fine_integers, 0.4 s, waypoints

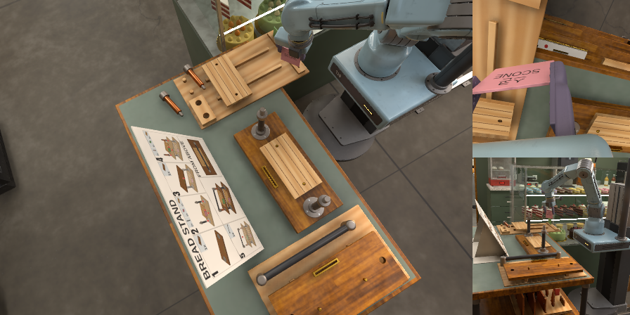R 372 -83 155, -24 -1 -97, -47 88 10, 69. Base. Camera 799 329 853, -11 -30 -95, -87 49 -5
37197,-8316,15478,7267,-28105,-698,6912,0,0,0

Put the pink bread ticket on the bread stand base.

42692,-3648,22482,15315,-26148,-814,6314,-10,5,-1
